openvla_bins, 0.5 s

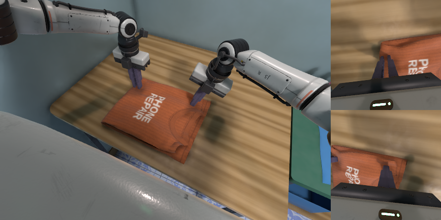R 115 -32 629, -24 47 85, 87 49 -2, 0. L -124 -112 688, 1 58 81, 91 34 -25, 13. Base. Head 24 54. Camera 1314, 0 -58 -81

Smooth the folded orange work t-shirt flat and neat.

137 132 127 128 128 128 0 128 128 128 128 128 128 26 128 128 128 128 128
